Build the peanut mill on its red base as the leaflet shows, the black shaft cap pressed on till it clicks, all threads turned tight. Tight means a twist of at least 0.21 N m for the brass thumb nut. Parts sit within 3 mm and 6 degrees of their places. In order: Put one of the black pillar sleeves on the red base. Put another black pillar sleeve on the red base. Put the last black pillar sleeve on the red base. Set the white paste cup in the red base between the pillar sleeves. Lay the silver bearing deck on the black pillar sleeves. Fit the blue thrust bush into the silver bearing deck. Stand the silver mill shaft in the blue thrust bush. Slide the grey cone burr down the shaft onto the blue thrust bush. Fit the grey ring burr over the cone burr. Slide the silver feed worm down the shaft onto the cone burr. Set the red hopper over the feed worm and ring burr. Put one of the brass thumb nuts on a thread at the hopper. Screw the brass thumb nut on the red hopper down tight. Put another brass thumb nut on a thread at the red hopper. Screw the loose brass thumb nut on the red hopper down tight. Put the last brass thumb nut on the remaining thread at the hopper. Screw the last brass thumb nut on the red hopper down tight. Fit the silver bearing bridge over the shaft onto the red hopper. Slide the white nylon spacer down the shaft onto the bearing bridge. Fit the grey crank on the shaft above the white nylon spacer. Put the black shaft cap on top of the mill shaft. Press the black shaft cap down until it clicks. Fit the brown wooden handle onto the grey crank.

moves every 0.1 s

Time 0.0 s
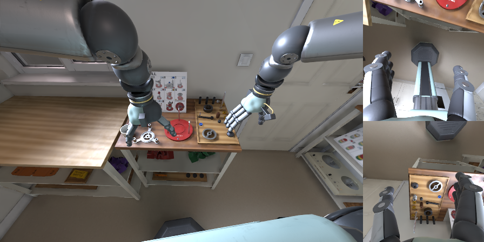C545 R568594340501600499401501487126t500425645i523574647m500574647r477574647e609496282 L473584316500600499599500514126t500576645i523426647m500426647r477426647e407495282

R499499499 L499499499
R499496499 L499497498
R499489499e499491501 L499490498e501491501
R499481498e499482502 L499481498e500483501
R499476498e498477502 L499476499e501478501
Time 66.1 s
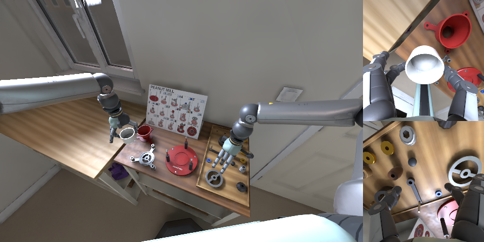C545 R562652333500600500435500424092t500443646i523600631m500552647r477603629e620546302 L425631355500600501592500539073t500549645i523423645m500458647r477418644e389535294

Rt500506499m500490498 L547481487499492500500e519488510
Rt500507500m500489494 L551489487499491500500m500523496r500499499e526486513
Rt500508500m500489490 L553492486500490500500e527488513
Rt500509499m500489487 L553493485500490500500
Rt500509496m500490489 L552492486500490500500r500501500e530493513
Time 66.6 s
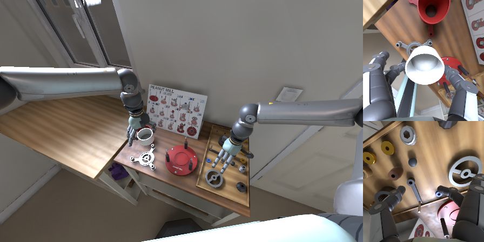C545 R562652333500600500435500424064t500452645i523600631m500534635r477603629e619546302 L453626348499600500584501554073t500549645i523423645m500458647r477418643e401529300

Rt500509493m500490493 L550492486500491499500e533490512
Rt500508490m500496497 L551492486500491499500r500503501e534493512
Rt500509487m500497499 L552493485500490500500r500503501e536496512
Rt500510490m500497500 L551493485500490500500e540492509
Rt500509493 L551494486500491499500e541493507
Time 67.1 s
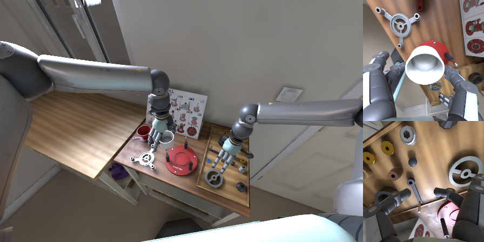C545 R562653333500600500435500424042t500467630i523600631m500527631r477603629e619546302 L481622342499600500573500569073t500549645i523423645m500458647r477422645e420524305

Rt500505500m500499500 L548502487500491499500e539502508
Rt500497504i500501499m500495498r500499501 L541513488500492500500
Rt500495502i500503498m500499500r500499500 L528526491500495500500
Rt500499499 L515535495500497499500
Rt500502497m500502501 L505539498
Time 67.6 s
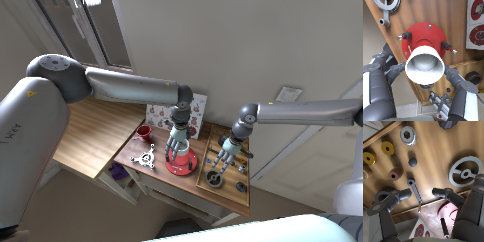C545 R561653333500600500435500424039t500467631i523601630m500524630r477599632e618546302 L498635338499600500565501576073t500549645i523423645m500458647r477422645e435531310

Rt500503498 L500540499
L499537498
Rt500504500 L499533498
L499524499e502522503
Rr500504496 L499514499
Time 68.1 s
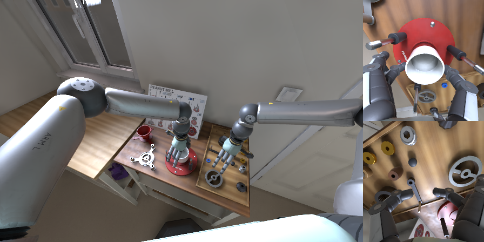C545 R562653333500600500435500424036t500472629i523602629m500525631r477598633e619546302 L498652337500600500565500576073t500549645i523423645m500458647r477422645e438544312

L499506499
hold
hold
Rr500504496
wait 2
R498499498
R497499498 L498499499
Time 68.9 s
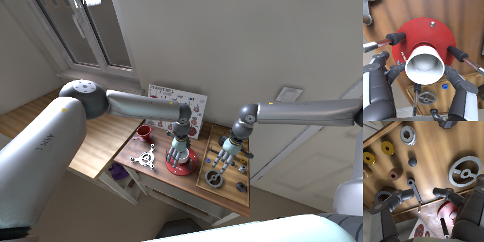C545 R561653333500600500435500424035t500473629i523603629m500525631r477597634e619546302 L498653338500600500565500576073t500549645i523423645m500458647r477422645e438545313

Rr500504497
hold
hold
R499499499r500504496
hold
Rr500504497
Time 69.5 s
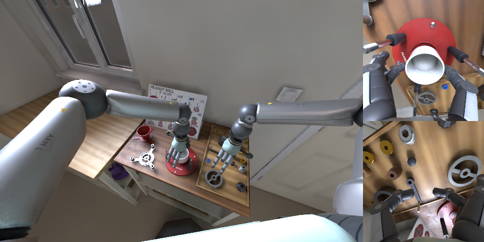C545 R561653333500600500435500424035t500473629i523603629m500525631r477599632e618546303 L498653338500600500565500576073t500549645i523423645m500458647r477422645e438545313

hold
hold
Rr500501499 L498503499500500501500
L497507499499500501500
L498509499499500501500
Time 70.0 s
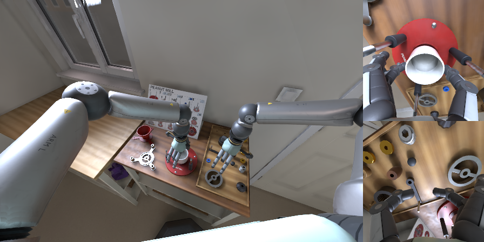C545 R561653333500600500435500424035t500473629i523603629m500525631r477602629e618546303 L497656338499600499565502576073t500549645i523423645m500458647r477422645e439547313

L499508499
L499508499
L499507499
hold
L499500499
hold
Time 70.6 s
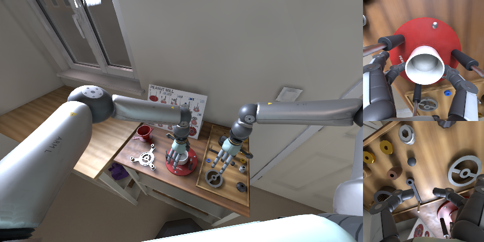C545 R561653333500600500435500424035t500473629i523603629m500525631r477602629e618546303 L497659338498600499565502576075t500550645i523423645m500458647r477422645e440549313

hold
Lt500489500m500517498
Lt500496500m500506500
Lt500501500m500499500
hold
Lt500501500
Lt500501500m500499500
Lt500504501i500497499m500497500r500497499
Lt500505501m500496500
Li500496498r500496498
Lt500504500i500488493m500494500r500488493
Lt500504499i500483490m500493500r500486492
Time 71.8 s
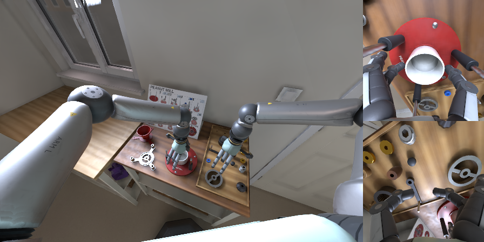C545 R561653333500600500435500424035t500473629i523603629m500525631r477602629e618546303 L497659338498600499565502576086t500556646i523418643m500452647r477417643e440549313

Lr500484490
Li500490494r500488491
Lt500501500i500492494r500492494
Lt500499500i500494495
Lt500497500r500496496
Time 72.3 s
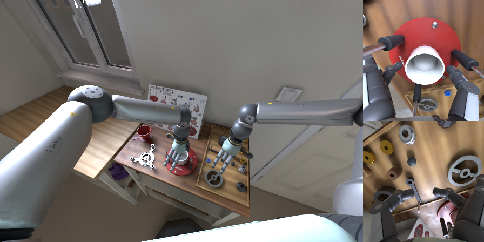C545 R561653333500600500435500424035t500473629i523603629m500525631r477602629e618546303 L497659338498600499565502576095t500559645i523399631m500447647r477400631e440549313

L499498498r500498498
L499491498t500497500i500497497
L499482499t500498500
L498468499500499500500t500499500
L497457498500497500500t500499500i500498498m500501500
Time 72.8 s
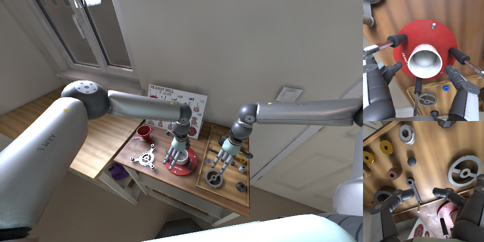C545 R561653333500600500435500424035t500473629i523603629m500525631r477602629e618546303 L497651338498600499565502576092t500556645i523400631m500447647r477398629e438544312

L492459498499493500500t500498500m500503500
L486468498499488501500t500494500i500500499m500510500r500503503
L483479499499484501500t500497500i500497497m500502500r500499500e487488497
L481488499498482501500t500497500i500497497m500504500r500501500e488490497
L481495499498482500500t500493500i500498498m500510500r500502501e488497498
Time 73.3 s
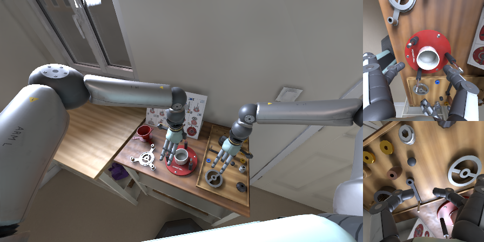C545 R561653333500600500435500424035t500473629i523603629m500525631r477602629e619546303 L490637338497600497545504589083t500553645i523402633m500452647r477398630e431535311

L481498498498482500500t500499500i500496496m500501500r500499499
L481500498498482500500t500501500m500501500
L480502499498482501500t500501500m500497500e487501498
L481503499499483501500e489501498
L481503499499483500500t500496500i500496496m500506500r500498498e486505498
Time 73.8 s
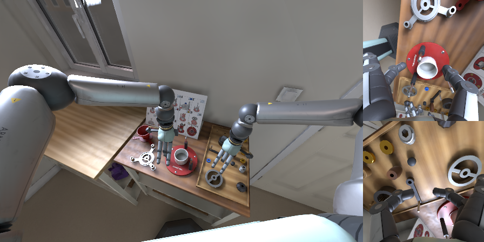C545 R561653333500600500435500424035t500473629i523603629m500525631r477602629e619546303 L480637337498600493512507599079t500551645i523402633m500455647r477400631e422536309

L481504498498482500500t500497500i500495496m500501500r500498498e482506497
L480504498498482500500t500494500m500502500
L480504498498482500500t500497500m500503500
R499498499 L480503499499482499500t500493500i500500499m500510499r500500499
L480503499499482499500t500499500i500498498m500501500r500497497
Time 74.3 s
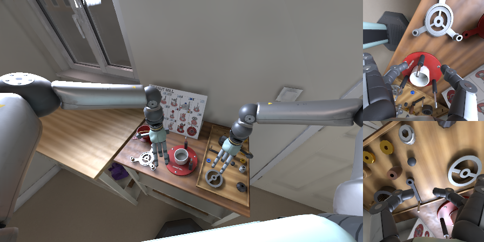C545 R561652333500600500435500424035t500473629i523603629m500525631r477602629e619546303 L470639337502599490478510597069t500546645i523399631m500460647r477401632e411539307

L481503498498482499500t500497500m500501500
L481503498498482499500t500499500m500499500
L481503499499483499500t500496499i500498498m500508499r500497497
L481503499499483499500t500499500i500497497m500501500r500496496
L480504498499482499500t500496500m500501500
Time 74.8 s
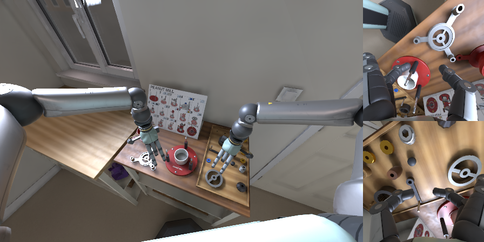C545 R561652333500600500435500424035t500473629i523603629m500525631r477602629e619546303 L460641337507599489447514584060t500543645i523401632m500465646r477402633e400543303

L480504498499482499500t500499500m500501500
L481503498498482499500t500495500i500498498m500508499r500497497
L481503498498482499500t500499500i500497497m500501500r500495496
L481503499499482499500t500496500m500501500
L481503499500482499500t500495500i500496496e482504488
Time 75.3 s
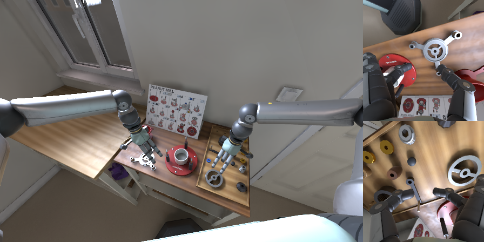C545 R561652333500600500435500424035t500473629i523603629m500525631r477602629e619546303 L450644336513599489422517560055t500540645i523402633m500467646r477401632e390547297

L481504498500483498500m500501500e482503487
L480503498499483498500t500495500
L481503498499482498500t500498500m500503500r500499499
L481504498499482498500t500494499i500498498m500510499r500501501
L481504498500482499500t500498500i500496496m500502500r500499499
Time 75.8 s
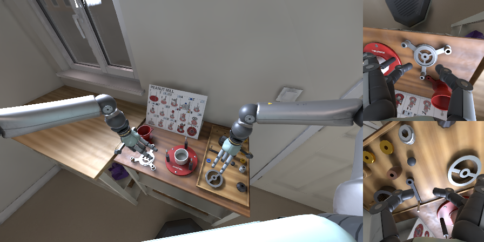C545 R561653333500600500435500424035t500473629i523603629m500525631r477602629e619546303 L440646336519598493407520530047t500535645i523402633m500470646r477399631e380550288

L481504499500482499500
L481504498500482498500t500496500i500496496m500504500r500499499
L481505498500482498500t500499500i500495495m500500501r500498498
L481506498500483498500t500496500m500503500r500498498
L483509498500484498500t500499500
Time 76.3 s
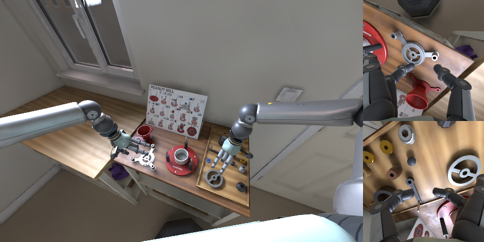C545 R561653333500600500435500424035t500473629i523603629m500525631r477602629e619546303 L430649336523597500403523497040t500531645i523402634m500473646r477399631e372554279

L485511498500485499500t500495499i500496497m500507498r500499499
L490511499501490499500t500499500i500495496m500501500r500498498
L497508499
L500505499t500495499i500498498m500505499r500498498
L501502499t500499501m500499501r500497497
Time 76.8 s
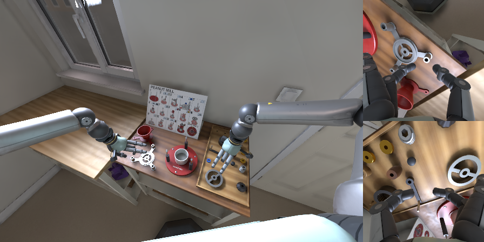C545 R561653334500600500435500424035t500473629i523603629m500525631r477602629e619546303 L425654336524597505405525483035t500529645i523399630m500476646r477400632e369558275

Lt500498500i500499499m500502500
L500500499i500497497m500497501
Lr500496496
hold
hold
Lm500499500
hold
L501499499
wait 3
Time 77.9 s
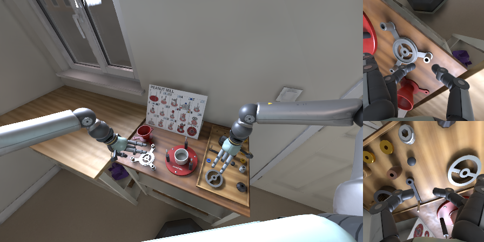C545 R561653333500600500435500424035t500473629i523603629m500525631r477602629e619546303 L426655336524597505405525483034t500527645i523400631m500475646r477400632e369558275

L501506498
L502514498500501500500
L502521498e506507508
L501524499
L500519499
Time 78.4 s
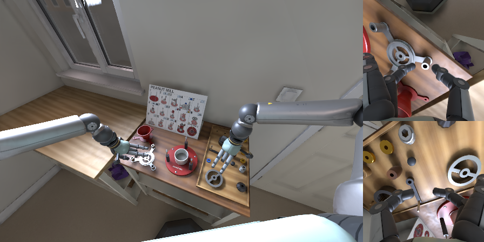C545 R561653333500600500435500424035t500473629i523603629m500525631r477602629e619546303 L426663336524597504404525484034t500527645i523400631m500475646r477400632e371561277

L500512498
L500505499
hold
hold
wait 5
L499499499
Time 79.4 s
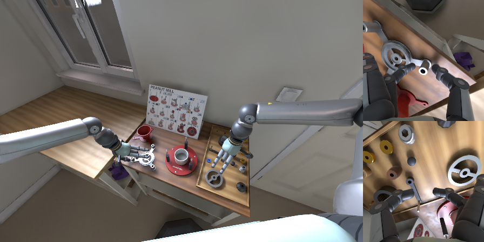C545 R561653333500600500435500424035t500473629i523603629m500525631r477602629e619546303 L426667336524597504404525484034t500527645i523400631m500475646r477400632e371563278

L498499499t500499500i500498498m500501500r500497497
Lt500496500m500505500
hold
Lt500496500
Lt500496500m500505500
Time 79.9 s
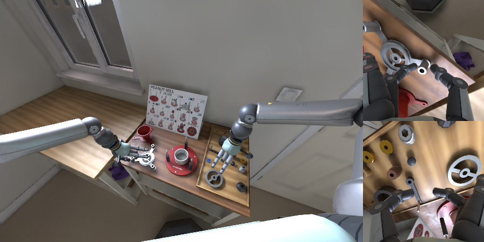C545 R561653333500600500435500424035t500473629i523603629m500525631r477602629e619546303 L426667336524597504404525484027t500524645i523400632m500479646r477401632e371563277

Lt500496500
Lt500496500m500505500
Lt500496500m500505500
Lt500496500m500505500
Lt500496500m500500501
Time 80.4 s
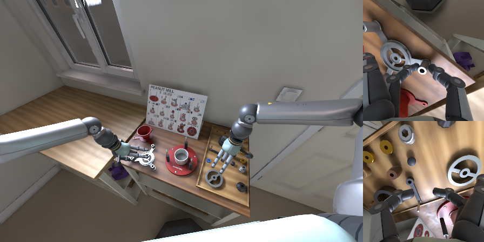C545 R561653333500600500435500424035t500473629i523603629m500525631r477602629e619546303 L426667336524597504404525484016t500518645i523401632m500485647r477401632e371563277

Lt500501500m500502499
Lt500494498i500498498m500512495r500498498
Lt500487495i500501501m500523489r500501501
Lt500482492i500505504m500529485r500504503
Li500506505m500527486r500506504
Lt500482492i500507505m500527486r500506505
Li500506504r500507504
Lr500507504
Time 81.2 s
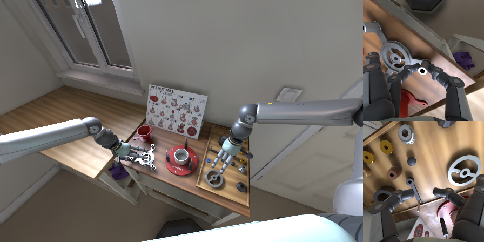C545 R561653333500600500435500424035t500473629i523603629m500525631r477602629e619546303 L426667335524597504404524484012t500517644i523409638m500487646r477409638e371563277

Li500505503r500507504
L500498499i500506503r500507504
L500494499500500497500i500506503r500507504
L499489499501500493500i500505503r500506503
L498484499502500489500i500505503
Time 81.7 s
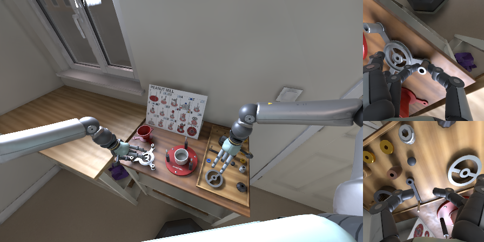C545 R561653333500600500435500424035t500473629i523603629m500525631r477602629e619546303 L426665335528596505406529484013t500516644i523416642m500486647r477419644e369562275

L498480498502500488500
L498479498502500489500t500484494i500503501m500530484r500502501
L499483499502500491500
L500490500
Lt500485494i500502501m500531483
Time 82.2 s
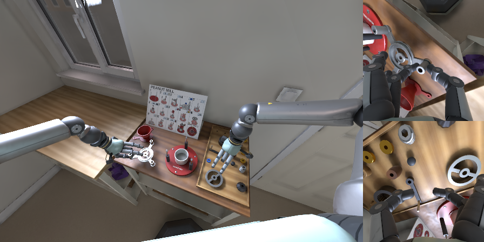C545 R561652334500600500435500424035t500473629i523603629m500525631r477602629e619546303 L425657335543590507411544485013t500515644i523421644m500485648r477422645e365561268

hold
L500498499
L500497498501500498500
L500491498
L500483498
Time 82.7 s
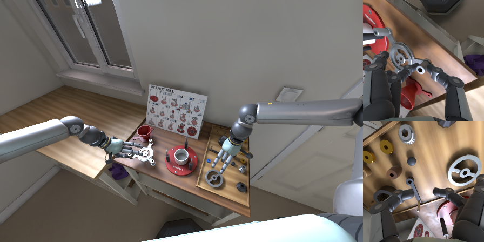C545 R561653333500600500435500424035t500473629i523603629m500525631r477602629e619546303 L425656335544590508412544485013t500515644i523422645m500485648r477422645e364561267

L501469499500500499500
L503458499
Re498500501 L510454499e500481500
L518456498
L531464498500501499500
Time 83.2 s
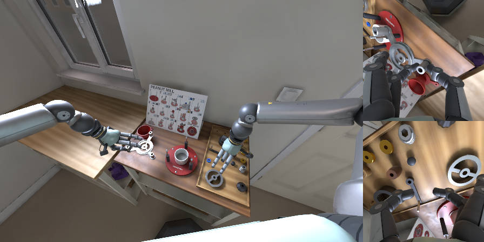C545 R561652333500600500435500424035t500473629i523603629m500525631r477602629e619546303 L429635335544590508412544485013t500515644i523422645m500485648r477422645e363552266

L541475498500502499500
L547485498500502499500
L548491498
L550492498500502499500e521496530
Re498501501 L549492498500502499500
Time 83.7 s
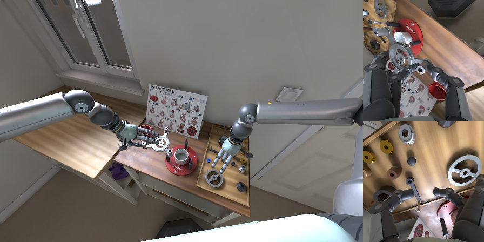C545 R561653333500600500435500424035t500473629i523603629m500525631r477602629e619546303 L454628335543590506411544488013t500515644i523422645m500485648r477422645e371551278

L549492498500502499500e524497529
L545495496t500486494m500532481
L539497499501501499500
L528506497
L515508498
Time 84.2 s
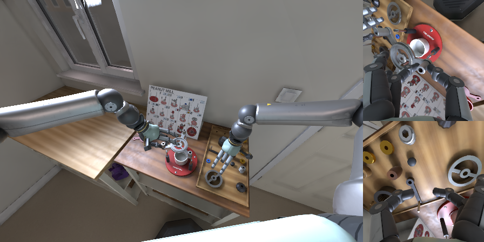C545 R561654333500600500435500424035t500473629i523603629m500525631r477602629e618547303 L476628334543590504410543490013t500516644i523422645m500485648r477422645e383551292

L504508499
L499504499
hold
hold
hold
